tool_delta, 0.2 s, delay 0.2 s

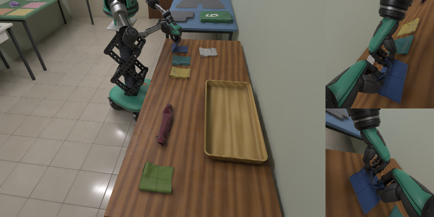R 84 815 1782, 14 99 8, 85 -17 51, 0, tips 16 45 122, 22 56 126, 5 55 124, -12 50 122, -28 53 109. L 93 817 1852, 11 99 -12, -69 16 70, 0, tips 16 -45 122, 21 -57 126, 3 -55 124, -12 -50 122, -28 -52 110. Base. Camera 1680, -2 66 75, 100 3 0

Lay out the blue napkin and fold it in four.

R485513524502500500500t502514494i498486495m500497499r500500500l500500500 L485485524499500500500t502484493i499515494m501504498r500500500l500500500 B500500500
